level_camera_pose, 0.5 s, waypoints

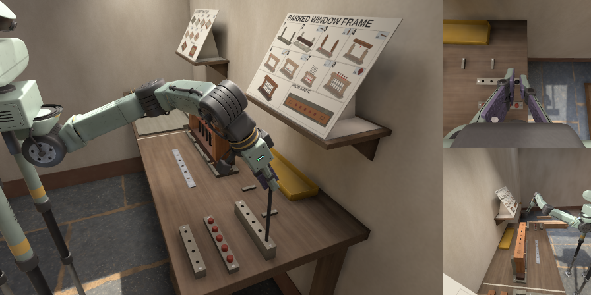R 117 378 525, 47 86 19, 38 0 -92, 9. Base. Camera 622, 0 48 88, 100 0 0
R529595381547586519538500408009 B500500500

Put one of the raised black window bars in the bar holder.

R529596381546586519538500408022 B500499500
